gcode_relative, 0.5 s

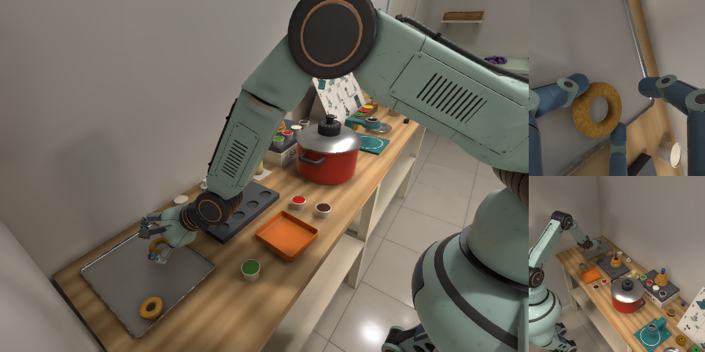R 635 306 54, 72 29 -63, 60 -71 36, 56, tips 0 -38 147, 27 16 145, -32 21 147. Base. Camera 114 500 545, 53 -64 -55, -79 -61 -5

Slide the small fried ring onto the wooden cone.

G91 G1 X4.6 Y-98.1 Z60.4 A0.0 B0.0 C-4.8 S41.8
M100 (middle) -1.4 -0.8 0.3
